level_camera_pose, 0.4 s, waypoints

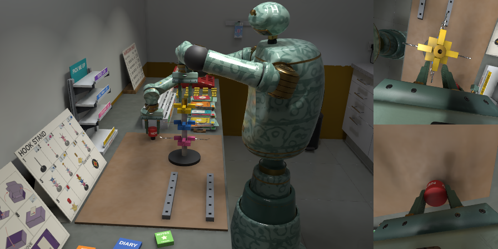R -174 694 1590, 0 100 1, -100 0 7, 46. L -7 464 1418, -1 97 -25, -100 0 7, 30. Base. Camera 1549, 0 38 92, 100 0 0
R457674647500600501400500507046 L498616604499597475400500507030 B500500500

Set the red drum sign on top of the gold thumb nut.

R457664647500600501400500507036 L496604599499597477400500507030
